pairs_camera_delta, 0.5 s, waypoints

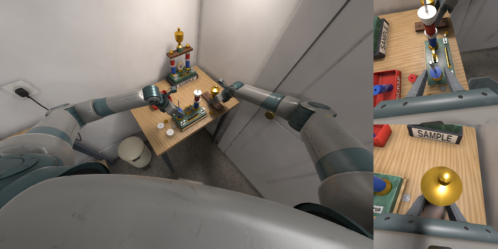R 191 -178 928, -31 6 95, 81 -50 30, 57. L -47 -79 776, 41 19 89, 58 70 -41, 54. Base. Camera 729, 0 -51 -86

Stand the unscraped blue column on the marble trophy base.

R: position x=+0 y=+0 z=-1 rotation rx=+0.1 ry=-0.1 rz=+0.0 grip=-10 | L: position x=-12 y=-18 z=-40 rotation rx=-1.4 ry=-1.9 rz=+1.4 | base forward=+0 left=+0 turn_left=+0.0
